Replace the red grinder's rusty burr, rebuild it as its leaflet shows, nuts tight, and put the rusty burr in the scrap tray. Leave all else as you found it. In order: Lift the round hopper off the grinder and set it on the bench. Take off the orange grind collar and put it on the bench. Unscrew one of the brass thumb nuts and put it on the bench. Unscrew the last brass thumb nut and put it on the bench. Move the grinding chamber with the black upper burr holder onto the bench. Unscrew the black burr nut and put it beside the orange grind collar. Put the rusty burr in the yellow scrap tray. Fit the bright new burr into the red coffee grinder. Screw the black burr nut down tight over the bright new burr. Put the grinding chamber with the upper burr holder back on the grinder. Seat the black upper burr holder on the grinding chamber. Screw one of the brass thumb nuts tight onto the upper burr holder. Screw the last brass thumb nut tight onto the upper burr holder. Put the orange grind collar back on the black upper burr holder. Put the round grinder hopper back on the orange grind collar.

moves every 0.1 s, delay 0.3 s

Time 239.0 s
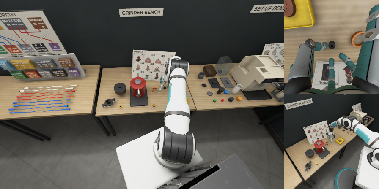C555 R557739444500600500444500583046t500469646i613464629m518525646r482525647l387464629e543615364

R498522499t500505498i497501503m498496498r504495498l503500502
R499522499t500502500i500499500m499498500r501499500l500499500
R500520498t500502500i500499500m499499500r501499500l500499500
R500515499t500504499i497501502m498497499r502497499l504502504
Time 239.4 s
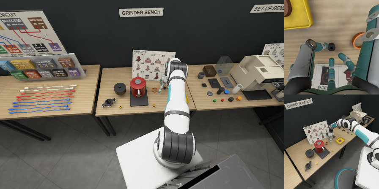C555 R557744444500600500444500583042t500471646i612464630m517524646r483523646l387464629e543618364

R500508499t500501501i501500499m500499501r501499501l500501500
Rt500503501m498497501r502497501l499500499
Rt500505501m496495501r504495501
Rt500509500m494492500r504494500
